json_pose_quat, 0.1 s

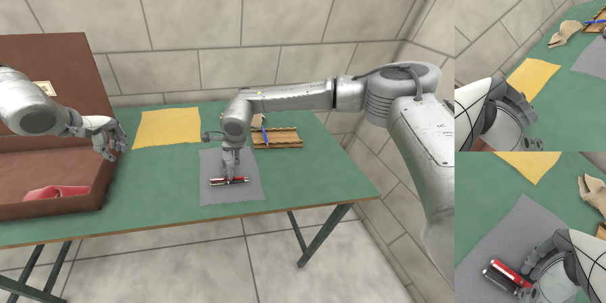R 575 -70 845, -42 0 -91, 91 -1 -42, 21, tips 15 32 134, 26 69 136, 7 69 135, -11 44 70. L 586 257 974, 0 0 -100, -95 32 0, 25, tips 15 -30 135, 25 -71 135, 7 -71 135, -11 -72 131. Base. Camera 135 -9 1373, 72 -9 -69, -12 -99 0
{"right": {"position": [0.575, -0.070, 0.845], "rotation": [0.155, -0.692, -0.688, 0.153], "gripper": 0.021, "thumb": [0.015, 0.032, 0.134], "index": [0.026, 0.069, 0.136], "middle": [0.007, 0.069, 0.135], "ring": [-0.011, 0.044, 0.070]}, "left": {"position": [0.586, 0.257, 0.974], "rotation": [0.000, 0.581, -0.814, 0.001], "gripper": 0.025, "thumb": [0.015, -0.030, 0.135], "index": [0.025, -0.071, 0.135], "middle": [0.007, -0.071, 0.135], "ring": [-0.011, -0.072, 0.131]}, "base": [0.000, 0.000, 0.000]}

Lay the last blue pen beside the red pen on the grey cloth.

{"right": {"position": [0.576, -0.069, 0.846], "rotation": [0.155, -0.693, -0.688, 0.153], "gripper": 0.020, "thumb": [0.016, 0.032, 0.134], "index": [0.026, 0.068, 0.136], "ring": [-0.011, 0.043, 0.071]}, "left": {"position": [0.586, 0.257, 0.975], "index": [0.025, -0.070, 0.135], "middle": [0.006, -0.071, 0.135]}}
